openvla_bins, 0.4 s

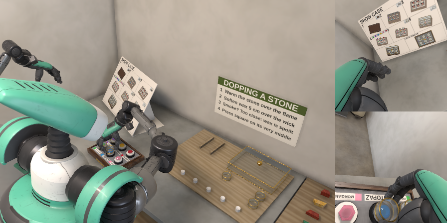R -262 167 1359, -3 85 53, -97 9 -20, 32, tips 15 23 124, 24 69 125, 7 70 125, -10 42 56, -22 41 51. L -520 -114 1305, -1 85 53, -59 42 -69, 96, tips 15 12 123, 21 -106 124, 4 -106 125, -13 -107 122, -28 -104 102. Base. Camera 932, 1 -85 -53

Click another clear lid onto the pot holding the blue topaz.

128 132 131 128 128 128 45 128 128 128 128 128 128 128 128 128 128 128 128 128 128 128 128 128 128 128 128 128 255 128 128 128 128 128 128 128 128 128 128 128 128 128 128 128 128 128 128
